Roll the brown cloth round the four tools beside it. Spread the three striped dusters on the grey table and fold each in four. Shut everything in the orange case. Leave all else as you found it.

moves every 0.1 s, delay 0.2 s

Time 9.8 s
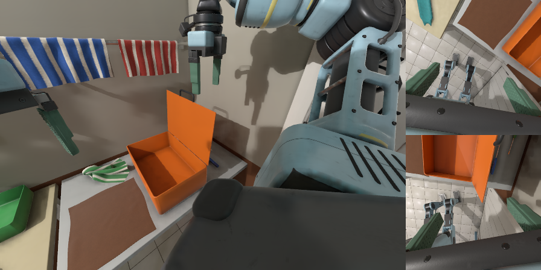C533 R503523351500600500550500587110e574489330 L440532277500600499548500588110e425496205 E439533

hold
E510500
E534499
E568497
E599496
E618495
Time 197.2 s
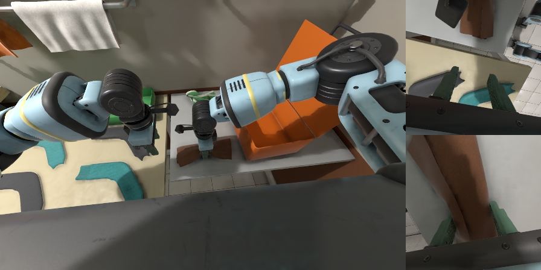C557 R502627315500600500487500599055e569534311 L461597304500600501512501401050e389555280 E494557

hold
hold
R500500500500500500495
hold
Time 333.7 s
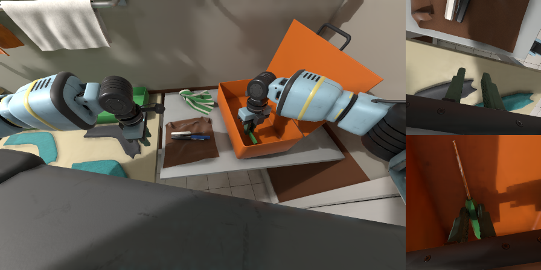C557 R550617333505599486595500532017e598548285 L448608315500600500513500401029e376551288 E509557

R500473501
R500473500
R499473500
R498474501500499500500
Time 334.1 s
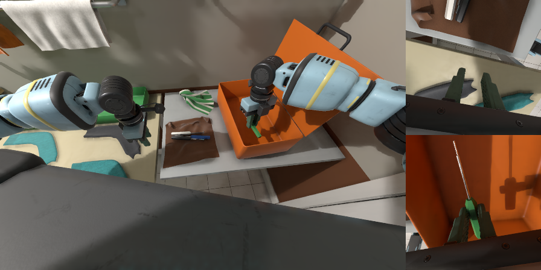C557 R550605333505599485595500532017e598541285 L448608315500600500513500401029e376550288 E509557

R495476501499498500500
R490481501499494500500
R485486501500491500500e488490506
R478492500500487500500e484492507
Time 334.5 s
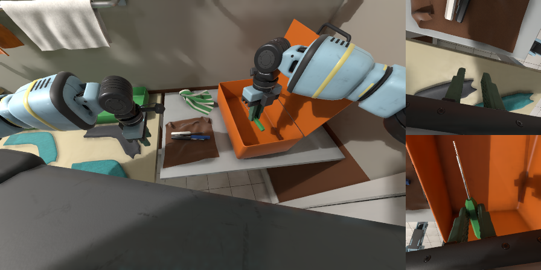C557 R548595333506599485593500536017e597537286 L448608315500600500513500401029e376550288 E509557

R473495500500484500500
R472497500500483500500
R472496501500484500500
R472496500500484500500
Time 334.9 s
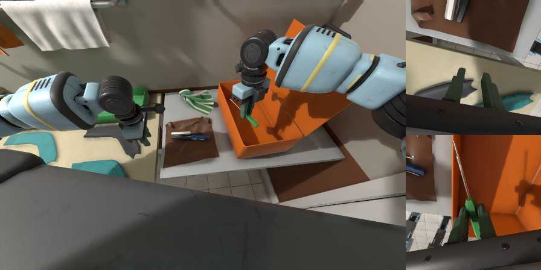C557 R537593334509599487583500556017e589534290 L448608315500600500513500401029e376551288 E509557

R471497500500483500500
R472498500500483500500
R473500500500483500500
R475505500500484501500e479499504
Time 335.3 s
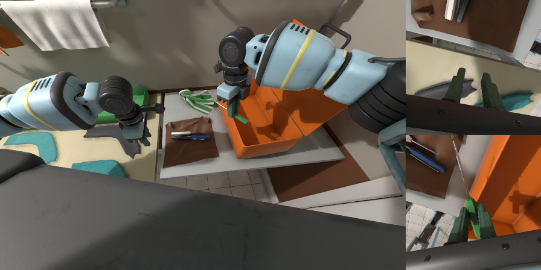C557 R525591334513599489566500575017e579534293 L448608315500600500513500401029e376551288 E509557

R476510500500484501500
R477513500500483500500
R478515499500483500500
R478515499500484500500
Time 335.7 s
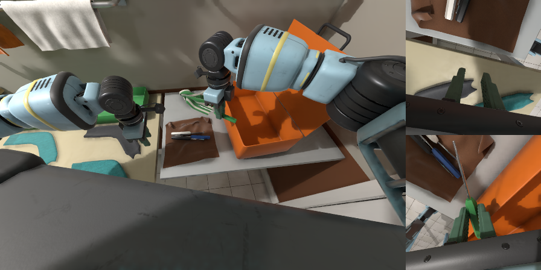C557 R515595334514599492545500589017e569535294 L448608315500600500513500401029e376551288 E509557

R478515499500484500500
R477515499500483500500
R478515499500483500500
R479515500501484500500
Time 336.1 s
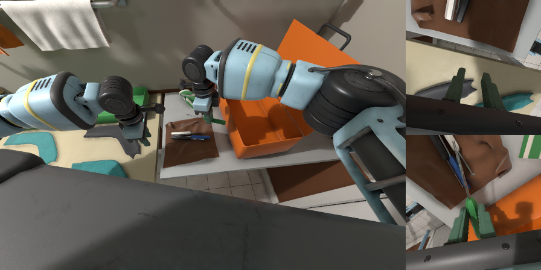C557 R505602333516599496522501598017e560539295 L448608315500600500513500401029e376551288 E509557

R480516499500485501500
R484516500500489501500
R488516500500493500500
R493517500500496500500
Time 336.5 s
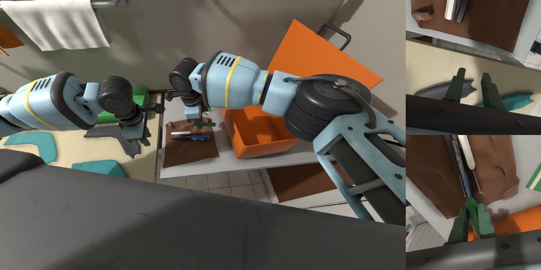C557 R497608333516599500500500600017e552543294 L448608315500600500513500401029e376551288 E509557

R496517500
R497517500e494506499
R497515501
R498511501
